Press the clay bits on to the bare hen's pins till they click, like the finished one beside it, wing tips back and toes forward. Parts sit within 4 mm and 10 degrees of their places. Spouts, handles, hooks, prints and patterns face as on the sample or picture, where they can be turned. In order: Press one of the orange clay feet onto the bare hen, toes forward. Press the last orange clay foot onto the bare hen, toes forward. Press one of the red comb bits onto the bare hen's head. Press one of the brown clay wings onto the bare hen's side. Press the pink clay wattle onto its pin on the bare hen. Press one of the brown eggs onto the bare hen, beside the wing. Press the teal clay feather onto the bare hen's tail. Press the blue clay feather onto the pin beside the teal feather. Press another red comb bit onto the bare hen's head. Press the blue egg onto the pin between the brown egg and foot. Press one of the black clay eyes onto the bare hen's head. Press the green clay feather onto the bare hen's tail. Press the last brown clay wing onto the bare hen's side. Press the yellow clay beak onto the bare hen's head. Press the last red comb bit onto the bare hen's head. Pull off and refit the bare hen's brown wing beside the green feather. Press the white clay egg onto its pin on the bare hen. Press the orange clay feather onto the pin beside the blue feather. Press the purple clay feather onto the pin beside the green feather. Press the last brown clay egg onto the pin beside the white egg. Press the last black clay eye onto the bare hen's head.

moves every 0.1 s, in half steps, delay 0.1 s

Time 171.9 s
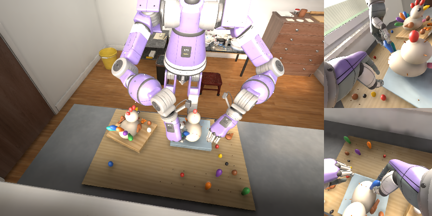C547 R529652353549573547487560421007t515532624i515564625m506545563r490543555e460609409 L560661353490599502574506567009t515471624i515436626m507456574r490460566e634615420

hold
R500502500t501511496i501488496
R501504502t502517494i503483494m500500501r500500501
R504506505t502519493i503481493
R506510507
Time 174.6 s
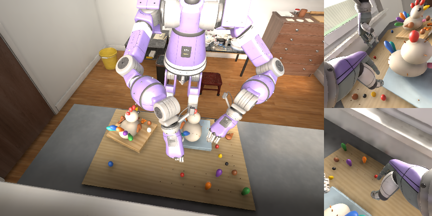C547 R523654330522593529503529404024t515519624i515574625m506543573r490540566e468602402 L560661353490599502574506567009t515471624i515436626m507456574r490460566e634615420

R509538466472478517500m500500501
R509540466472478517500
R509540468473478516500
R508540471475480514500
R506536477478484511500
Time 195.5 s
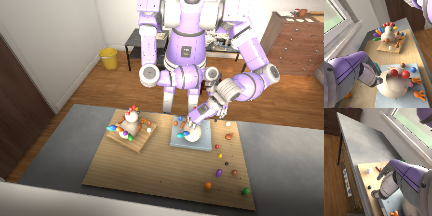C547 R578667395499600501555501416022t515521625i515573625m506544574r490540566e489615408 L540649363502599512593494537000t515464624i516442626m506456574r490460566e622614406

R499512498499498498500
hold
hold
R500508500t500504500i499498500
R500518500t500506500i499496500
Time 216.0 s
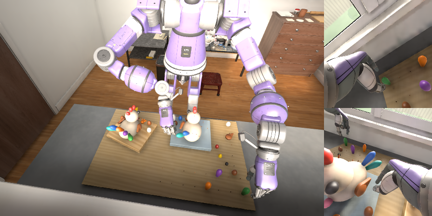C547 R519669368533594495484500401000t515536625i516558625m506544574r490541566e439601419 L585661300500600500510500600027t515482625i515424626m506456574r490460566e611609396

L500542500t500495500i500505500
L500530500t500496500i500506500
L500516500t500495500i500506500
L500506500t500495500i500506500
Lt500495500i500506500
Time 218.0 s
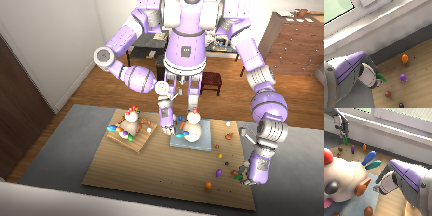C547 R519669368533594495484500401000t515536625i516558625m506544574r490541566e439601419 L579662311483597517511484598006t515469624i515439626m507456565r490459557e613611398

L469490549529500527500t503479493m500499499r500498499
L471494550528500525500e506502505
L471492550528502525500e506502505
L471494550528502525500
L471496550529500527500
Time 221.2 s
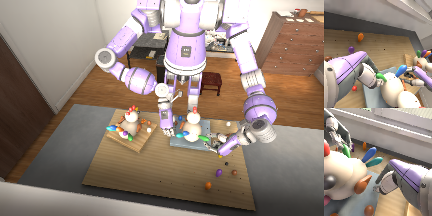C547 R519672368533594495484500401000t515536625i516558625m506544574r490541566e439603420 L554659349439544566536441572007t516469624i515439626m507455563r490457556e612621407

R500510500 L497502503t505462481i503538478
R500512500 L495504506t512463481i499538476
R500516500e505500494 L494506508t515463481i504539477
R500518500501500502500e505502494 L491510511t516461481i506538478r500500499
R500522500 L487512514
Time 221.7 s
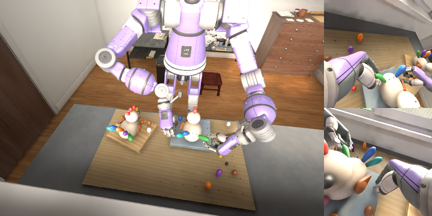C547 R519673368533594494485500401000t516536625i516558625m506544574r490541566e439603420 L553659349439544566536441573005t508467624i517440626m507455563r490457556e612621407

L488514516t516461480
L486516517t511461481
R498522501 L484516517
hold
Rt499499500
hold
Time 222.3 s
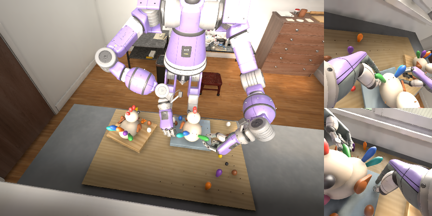C547 R519673368533594495485500401000t515536624i516558625m506544574r490541566e439602419 L553659350438545565535442573005t508467624i517440625m507455563r490457555e612622408

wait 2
R500510500t499500500i500499500 L496510507t509470487i505530485
R498496501t499499500i500501500 L506502498t503489497i501511496
R498482501500500500500t499498500i499502500 L518496491t500501500i500499500
R498470499t499497500i499503500 L533492486498502501500i500498500
R501476498 L538490487492510500500t500501500i500499500
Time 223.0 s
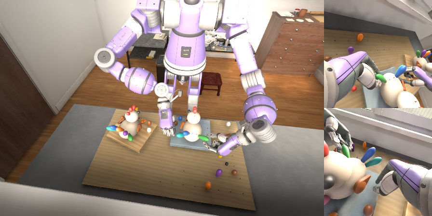C547 R518671368533594495485501401001t515535624i516559625m506544574r490541566e439602419 L554658349440544566536441572007t508469624i517438626m507455563r490457555e612622407

L528496496483522499500t500503500i500498500
R502502499 L518500503479528498500t503507500i499493500m500500503r500502504
L516502506477532499500t505511501i499488500m500500506r500501505
L517502508477532500500t505514501i499485500m500500506r500501505
L519502507477532500500t503513500i499487500m500500506r500501505
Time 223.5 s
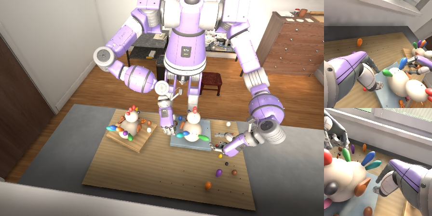C547 R519669368533594495485500401003t515534624i516560625m506544574r490541566e439601419 L562658348454555570551452572021t512478624i516428626m507455568r490458560e613618404

L517504509478532502500t502508500m500501505r500501505
L515504510478532502500r500501504
L514506513480532502500
L516506512479532500500m499500501
L516506512480532502500
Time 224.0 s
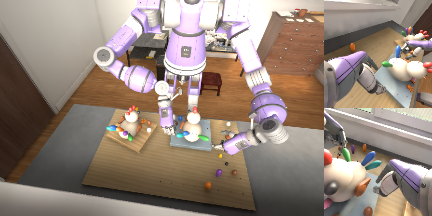C547 R519669368533594495485500401003t515534624i516560625m506544574r490541566e439601419 L567659351473568568571467562036t514488625i515418626m507456573r490460566e614617403

L514506513480532502500m500500501
L515506514480534502500
L515506516480534504500
L515506514480532504500
L515506514480534504500
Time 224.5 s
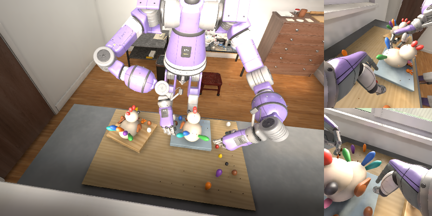C547 R519669368533594495485500401003t515534624i516560625m506544574r490541566e439601419 L571661354490580559587478544036t515488625i515418626m506456574r490460566e616616404

L515506514480534504500
L515506516483534505500
L515508516483534505500
L515508516483534505500
L515508516483534505500
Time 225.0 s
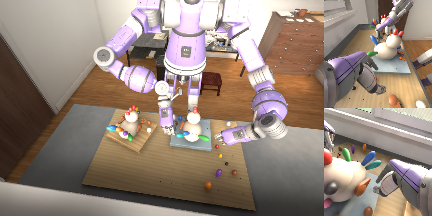C547 R519669368533594495485500401003t515534624i516560625m506544574r490541566e439601419 L576662357503589546597487518036t515488625i515418626m506456574r490460566e619616406

L515506516483534507500
L515506514485534506500
L515508514485534506500
L517508516483534507500
L517508516484534509500
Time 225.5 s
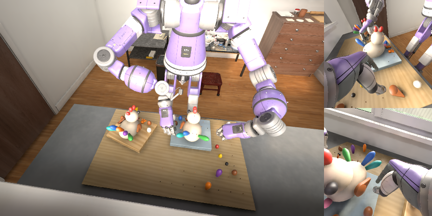C547 R519669368533594495485500401003t515534624i516560625m506544574r490541566e439601419 L580664360509595531599494490036t515488625i515418626m506456574r490460566e621616408

L517508516486534508500
L515508516486534508500
L517508516486534508500
L517510516486536508500
L517510514486534510500
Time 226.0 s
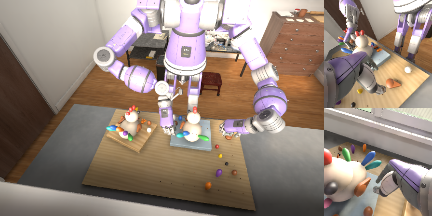C547 R519669368533594495485500401003t515534624i516560625m506544574r490541566e439601419 L584667364508599513590498457036t515488625i515418626m506456574r490460566e626616412

L517510514488534510500
L519510513489534512500
L514512513489534512500
L512514511490526509500
L509514508495516504500
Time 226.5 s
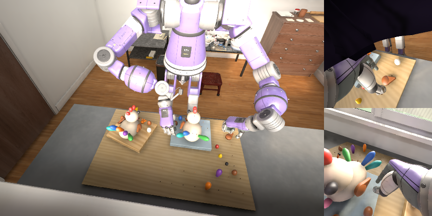C547 R519669368533594495485500401003t515534624i516560625m506544574r490541566e439601419 L588669367501600502576500435036t515488625i515418626m506456574r490460566e628616414

L507510504
L502506501500502500500
L500502500
hold
Lt500498500i500503500
L500508500t500495500i500505500
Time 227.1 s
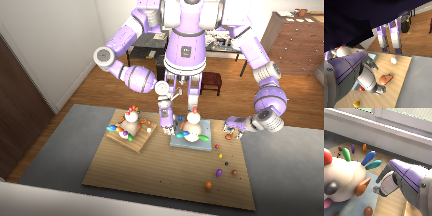C547 R519669368533594495485500401003t515534624i516560625m506544574r490541566e439601419 L589671367500600500573500431036t515488625i515418626m506456574r490460566e629616415

L500518500i500505500
L500526500501500502500t500496500i500504500
L500528500t500499500
L500526500t501495499i501507499m500500498r500500499
L500522500t501500500i500502500m499500500r500500501
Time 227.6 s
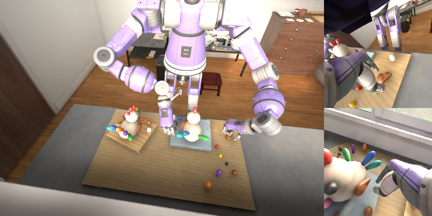C547 R519669368533594495485500401003t515534624i516560625m506544574r490541566e439601419 L589677367499600501573501431026t515482624i515426625m506456574r490460566e627618415

Lt500499500i500499500m500500501r500500501
Lm500500501
hold
R500500500
Lt500498500i500502500
Lt500495500i500505500
hold
Li500505500
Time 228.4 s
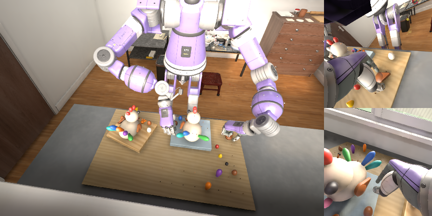C547 R519669368533594495485500401003t515534624i516560625m506544574r490541566e439601419 L589678367500600500573500431024t515481624i515426626m506456574r490460566e627618415

L500502500t500495500i500505500
Lt500494500i500506500
Li500507500
Lt499494500i500507500
Lt499497499i500508499
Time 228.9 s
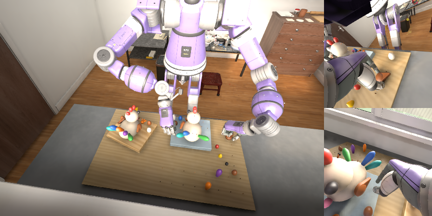C547 R519669368533594495485500401003t515534624i516560625m506544574r490541566e439601419 L589678367500600500573501431017t515477625i515432626m506456574r490460566e626618415

Lt500495499i501507498m500500499r500500499
Lt501491498i502511497m500500497r500500497
Lt501490498i501512497
L502502499500500500500t501490498i501511497m500500497r500500497
Lm500500497r500500497
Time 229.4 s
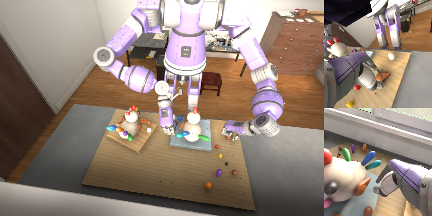C547 R519669368533594495485500401003t515534624i516560625m506544574r490541566e439601419 L589678367499600501573501431015t515475625i515434626m506456572r490459564e626618415

Lm500500497r500500497
hold
Lm500500497r500500497
hold
Lm500500497r500499497
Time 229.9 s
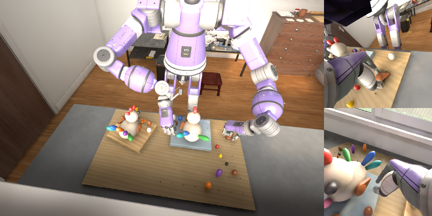C547 R519669368533594495485500401003t515534624i516560625m506544574r490541566e439601419 L589678367499600501572501431015t515475625i515434626m506456567r490459559e626618415

hold
Lm500500497
Lm500499498r500499499
L502494499
L500486500
L496476499502496499500
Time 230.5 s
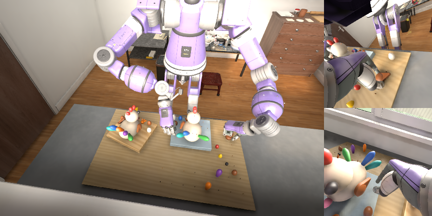C547 R519669368533594495485500401003t515534624i516560625m506544574r490541566e439601419 L589678367499600501572501431016t515476625i515434626m507455563r490458556e627618415

L492474500503492497500
L492478500508484493500
L492488500513476488500
L491492498515470487500e498496492
L489494499514470485500
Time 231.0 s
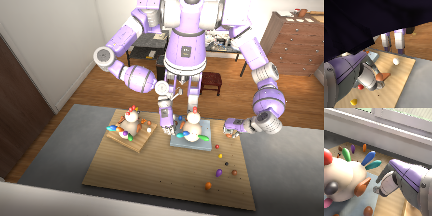C547 R519669368533594495485500401003t515534624i516560625m506544574r490541566e439601419 L587673368504600506580501439016t515476625i515434626m507455563r490458556e627617414

L492494500514468485500
L489494499515468487500
L491494498515468487500
L491496498515468487500
L491496498517468487500
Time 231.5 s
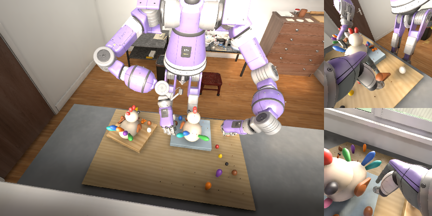C547 R519669368533594495485500401003t515534624i516560625m506544574r490541566e439601419 L585671368512597522593496464016t515476625i515434626m507455563r490458556e626617413

L491496498517468487500
L489496499515468487500
L492496500515468487500
L492496500515468487500
L491496498516468489500
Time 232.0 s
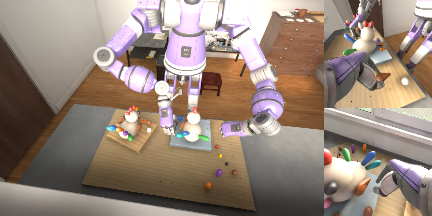C547 R519669368533594495485500401003t515534624i516560625m506544574r490541566e439601419 L583670368514591539599488490016t515476625i515434626m507455563r490458556e624618412

L491498498516468489500
L492498500516468489500
L492498500516468489500
L492498500516466489500
L493498498517466489500
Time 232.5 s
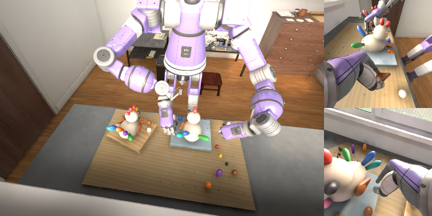C547 R519669368533594495485500401003t515534624i516560625m506544574r490541566e439601419 L581669369510583555596478516016t515476625i515434626m507455563r490458556e624618412

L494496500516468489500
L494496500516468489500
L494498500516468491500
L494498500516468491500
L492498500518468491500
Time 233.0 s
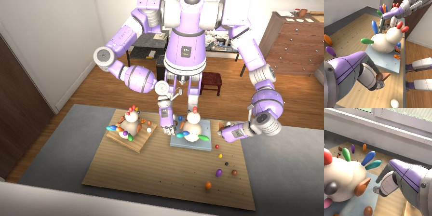C547 R519669368533594495485500401003t515534624i516560625m506544574r490541566e439601419 L579668369499574567585465539016t515476625i515434626m507455563r490458556e624619413

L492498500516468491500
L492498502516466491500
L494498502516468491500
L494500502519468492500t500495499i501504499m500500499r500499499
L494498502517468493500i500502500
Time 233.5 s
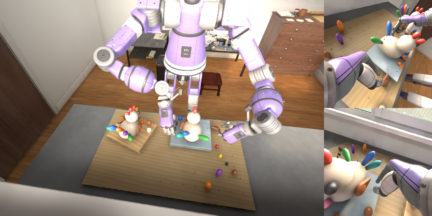C547 R519669368533594495485500401003t515534624i516560625m506544574r490541566e439601419 L576667370484564575568452556002t516467623i516443623m507455563r490458556e625620416

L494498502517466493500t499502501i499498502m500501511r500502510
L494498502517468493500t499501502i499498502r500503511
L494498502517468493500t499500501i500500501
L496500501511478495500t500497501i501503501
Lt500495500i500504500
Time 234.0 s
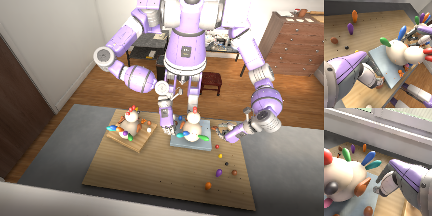C547 R519669368533594495485500401003t515534624i516560625m506544574r490541566e439601419 L573666370463553577545438564001t515466624i516443625m507456574r490460566e627621419

Lt500495500i500505500
L500500500500500500500t500499500i500502500
L504494499498498499500t500507500i499491499
L510484499495496497500t500513500i499485499
L516482504488488495500t500516500i499481500
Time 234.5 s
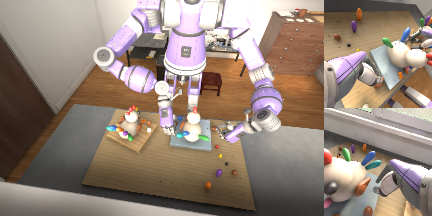C547 R519669368533594495485500401003t515534624i516560625m506544574r490541566e439601419 L574665370462554575542438566001t515466624i516443625m507456574r490460566e628621420

L514490511481482493500t500518500i499481500
L511496516476476490500t500515500i500485500
L508498519474474489500t500509500
L506498521474474489500i500497500
L506500521474474489500
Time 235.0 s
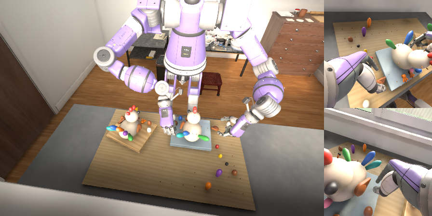C547 R519669368533594495485500401003t515534624i516560625m506544574r490541566e439601419 L576664372456568559526447581034t515487624i515419625m507456574r490460566e636620431

L506502521474474489500
L506502521474474491500
L504502522474474491500
L504502522474474489500
L502504520474474489500
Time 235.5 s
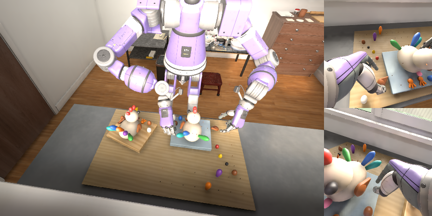C547 R519669368533594495485500401003t515534624i516560625m506544574r490541566e439601419 L578664376452583530502467594036t515488624i515418625m507456574r490460566e643617448

L502506520474474489500
L502508520472474490500
L504506520474474489500
L501508518474474489500
L501510516474474489500
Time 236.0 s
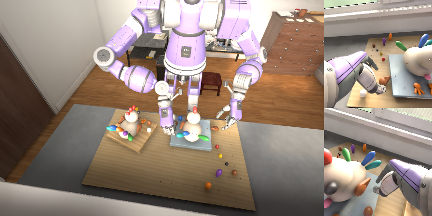C547 R519669368533594495485500401003t515534624i516560625m506544574r490541566e439601419 L579666381458591496475493597036t515488624i515418625m507456574r490460566e634624472

L500514513478478490500
L498514509485484492500
L497512505492492494500
hold
hold
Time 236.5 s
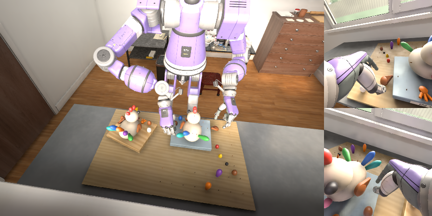C547 R519669368533594495485500401003t515534624i516560625m506544574r490541566e439601419 L579668383465591478462508592036t515488624i515418625m507456574r490460566e623629482

hold
L497510497t500495500i500504500
L494520495498500501500t500494500i500505500
L492528494i500505500
L492530494498502501500t500496500i500504500r500500499
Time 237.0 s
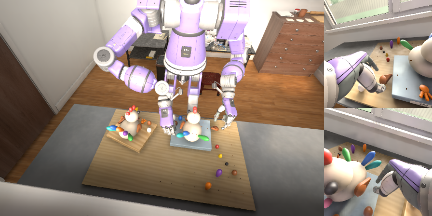C547 R519669368533594495485500401003t515534624i516560625m506544574r490541566e439601419 L578671382466591477462509592029t515484625i515422625m507456574r490460566e622629482

L492528494t500499500i500501500r500500499
L493522496r499500500
L495514497r500500501
hold
hold
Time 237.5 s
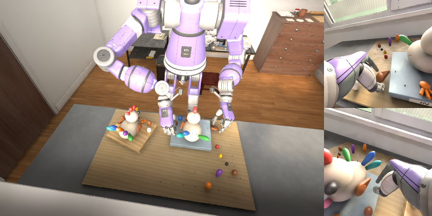C547 R519669368533594495485500401003t515534624i516560625m506544574r490541566e439601419 L576677381465591477463510592027t515482625i515424625m507456574r490460566e619631482

hold
Lt500495500i500505500
hold
Lt500495500i500505500
Lt500495500i500505500
Lt500495500i500505500
Lt500495500i500505500
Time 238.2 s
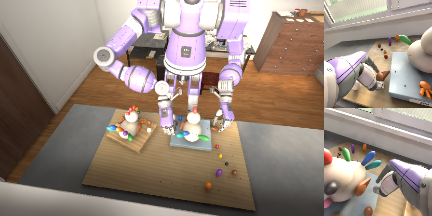C547 R519669368533594495485500401003t515534624i516560625m506544574r490541566e439601419 L576677381465591477463510592018t515476625i515430625m507456574r490460567e619631482

Lt500497499r500500499
Lt500493498i501508498m500500498r500500497
Lt500490497i501510497m500500497
Lm500500497r500500497
Lt501489498i502511498m500500497r500500497
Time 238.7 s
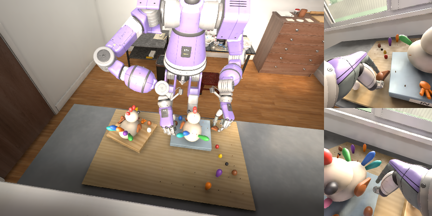C547 R519669368533594495485500401003t515534624i516560625m506544574r490541566e439601419 L576677381465591477463510592015t515474624i515433625m507456572r490460564e619631482

Lm500500497r500500497
Lm500500497r500500497
Li501511497m500500497r500500497
hold
L500496500m500500497r500499498
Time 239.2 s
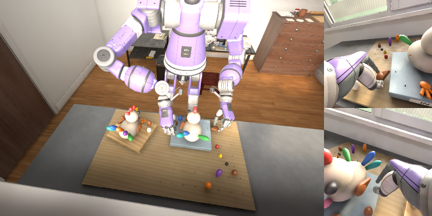C547 R519669368533594495485500401003t515534624i516560625m506544574r490541566e439601419 L576677381465591476463510592014t515473624i515433626m507456567r490460559e619631482

L500490500
L498482501m500500497r500499498
L498474499503498503500t500494499i500504499m500499498r500499499
L497474497507494508500m500499500r500499500
L496480495515490514500t500498500i500502500
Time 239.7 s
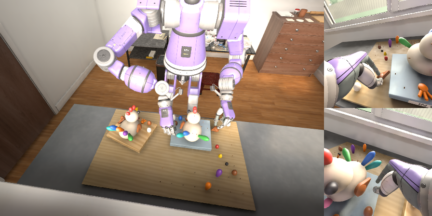C547 R519669368533594495485500401003t515534624i516560625m506544574r490541566e439601419 L576673381465591477462509592001t516465623i516442623m507456563r490458557e620631482

L494486493520486519500t500497499i501504499
L493488492523482522500t499500501i499498502m499501511r500502509
L491488492524482524500i499498502e493514469
L492490494521486521500t499500502i499499502e496510472
L495494497512492511500t500497501i501504501m500500502e499506484
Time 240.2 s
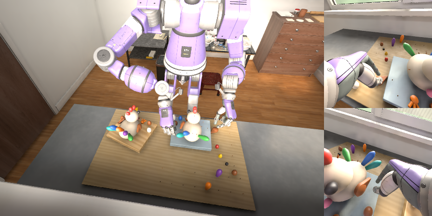C547 R519669368533594495485500401003t515534624i516560625m506544574r490541566e439601419 L574669380452587486451486586000t515464624i516440625m506457572r490460564e618634475

Lt500496500i501505500
Lt500494500i501507500
Lt500498499i500504499
L500502500499502498500t500502500i500499500
R500498500t501509498i501491497m500500499r500500499 L500502500500506494500t500513501i499488501
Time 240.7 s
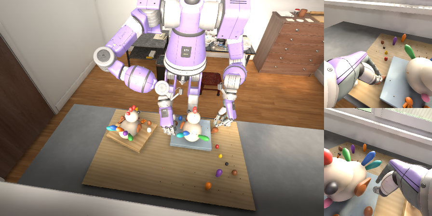C547 R519669368533594495485500401003t515534624i516560625m506544574r490541566e439601419 L573668379448585489449480583000t515460625i516447626m506457574r490460566e618635473

R500498500500498500500t500501500i500499500m500499500r500499500 L500502500500510485500t500524500i499476500
Rt501506498i501494498r500500499 L499502498500516479500t500524499i499475499
R500500500t502518493i503483493m500500498r500500497 L499502498499520475500t500516499
Rt500500501i500499500m500501500r499500500 L499502498500522473500
Rt500502500i500498500m500500497r500500497 L498502499500522473500
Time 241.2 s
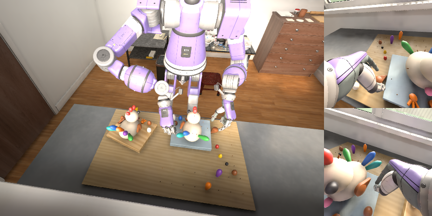C547 R519668368533594496486500401000t516541622i517552623m507543573r490540565e438601419 L574669379459591494456486589032t515486624i515420625m506457574r490460566e620634469

Rt500495502i499505502m500500502r500500502 L498504499500522473500
L499504498498522473500
L498504499498522473500
L498504499498522473500
L498504499500520473500
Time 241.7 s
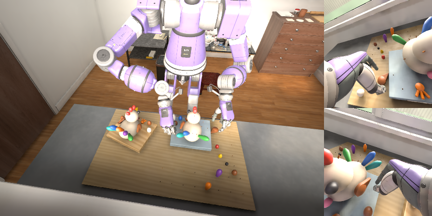C547 R519668368533594496486500401000t515537624i516557625m507544575r490540566e438601419 L574670379482598499472496596036t515488624i515418625m506457574r490460566e623634462

L498502499500518477500
L500502500499514484500
L500502500499508490500
L500502500501504496500
hold
